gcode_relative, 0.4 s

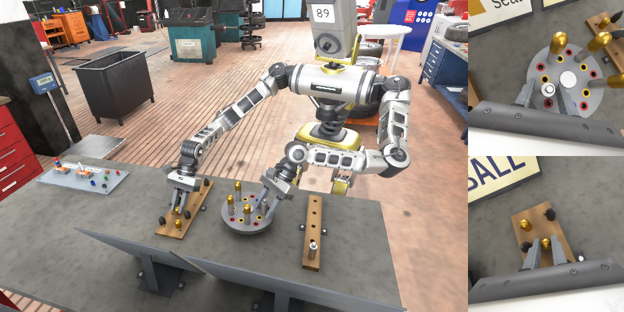R 695 -286 34, 59 7 -80, 11 -99 0, 21. L 582 -13 69, 52 -23 -82, -41 -91 0, 42. Base. Camera 1109 260 680, -67 -48 -56, -55 83 -5

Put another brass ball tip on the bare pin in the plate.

T1 G91 G1 X-2.7 Y6.4 Z47.7 A0.0 B0.0 C0.5 S0.0
T2 G91 G1 X1.0 Y5.0 Z49.7 A0.0 B0.0 C2.0 S42.5
